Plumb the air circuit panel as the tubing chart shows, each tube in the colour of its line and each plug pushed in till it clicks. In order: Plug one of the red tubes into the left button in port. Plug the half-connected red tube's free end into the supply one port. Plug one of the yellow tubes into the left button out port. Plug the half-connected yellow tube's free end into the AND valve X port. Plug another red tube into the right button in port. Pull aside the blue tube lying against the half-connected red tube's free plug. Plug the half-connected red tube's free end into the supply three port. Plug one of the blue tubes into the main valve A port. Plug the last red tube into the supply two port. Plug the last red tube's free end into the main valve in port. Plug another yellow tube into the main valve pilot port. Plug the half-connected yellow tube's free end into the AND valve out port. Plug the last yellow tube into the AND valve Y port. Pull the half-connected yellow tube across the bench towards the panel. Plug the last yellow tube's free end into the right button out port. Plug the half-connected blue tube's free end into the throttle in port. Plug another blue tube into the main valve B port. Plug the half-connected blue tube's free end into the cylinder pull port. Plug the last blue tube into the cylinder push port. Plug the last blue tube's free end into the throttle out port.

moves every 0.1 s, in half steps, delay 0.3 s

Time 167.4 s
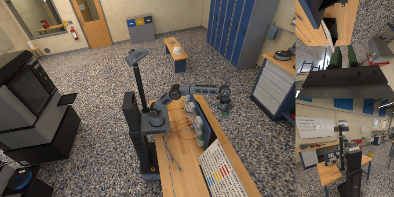C541 R620725430511595470594500534019e531690471

R494498494
hold
hold
hold
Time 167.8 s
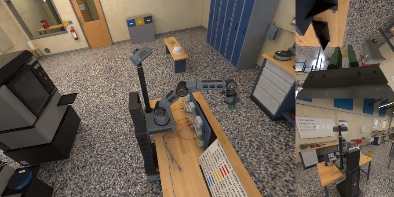C541 R633725442513595470591500540019e545690477

hold
hold
hold
R502528506497506499500
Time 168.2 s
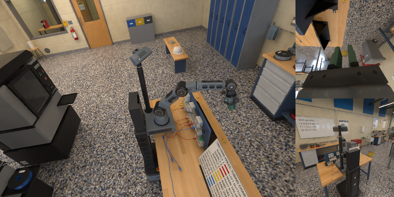C541 R632725441513595470592500540019e545690477

R503558515497514499500
R504582521496520498500
R503594522493522497500
R503600522494520499500
